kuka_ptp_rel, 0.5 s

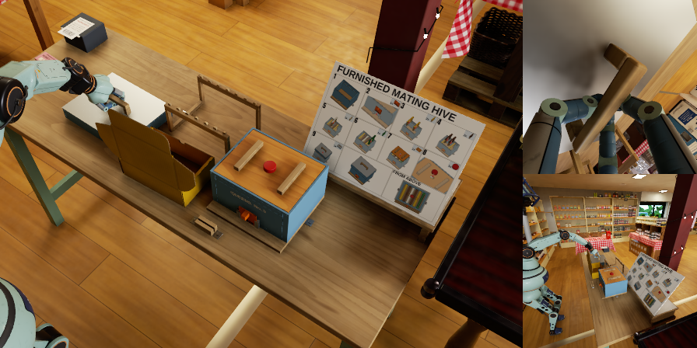R joints -30 62 60 -46 26 63, 697 339 75, 59 3 -81, 81 4 59, 0, tips 0 -13 144, 5 -1 144, -4 -2 144. Torso joints 291. Base. Camera -1 -845 1284, 48 40 -78, 64 -77 0

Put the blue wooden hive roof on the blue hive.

PTP_REL {A1 -0.05, A2 -0.41, A3 0.60, A4 -0.31, A5 -0.10, A6 0.38}
GRIP(40.3)
SET_thumb({thumb_x 0.0, thumb_y -0.2, thumb_z 1.0})
SET_index({index_x 0.3, index_y -0.3, index_z 2.5})
SET_middle({middle_x 0.5, middle_y 0.2, middle_z 1.7})
